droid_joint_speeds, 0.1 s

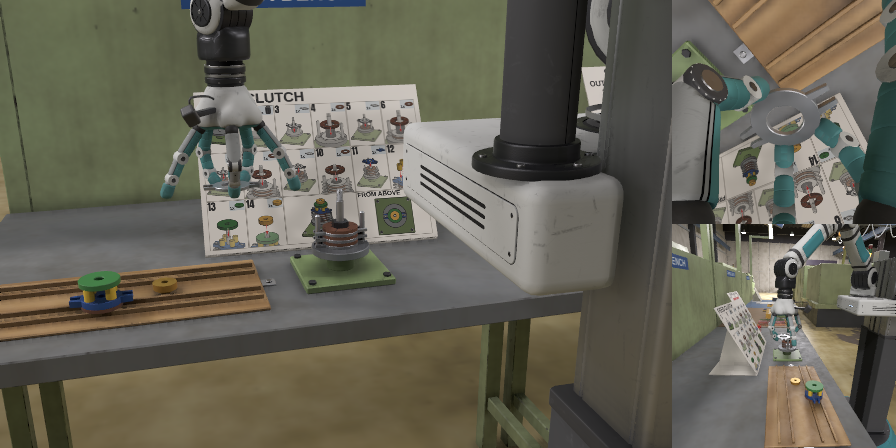R joints -39 41 91 0 48 37, 522 373 154, 0 0 -100, 100 3 0, 50, tips 0 -32 146, 96 -31 142, 20 28 146, -20 27 146, -92 -30 144. Torso joints 755. Base. Camera -495 430 406, 93 -20 -30, -22 -98 -1

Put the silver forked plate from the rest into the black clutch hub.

[0.28, -0.46, 0.61, 0.00, -0.14, -0.28, 0.77, 0.000, 0.000, 0.000, 0.000, 0.000, 0.000, 0.000, 0.000, 0.000, 0.000, 0.000, 0.000, 0.000, 0.000, 0.000, 0.000, 0.000, 0.000, 0.00]
